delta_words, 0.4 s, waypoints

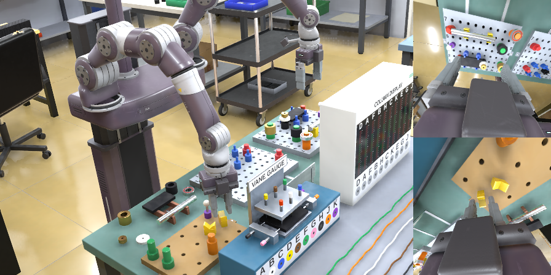R -38 826 1175, 0 100 0, -96 0 -26, 30. L 291 676 1684, 0 100 0, -67 0 -74, 94. Base. Camera 892, -4 46 89, 100 10 0

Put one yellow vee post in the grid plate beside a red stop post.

R right 2 down 24 near 1 cw 1 L right 0 tipaway 0 B500500500
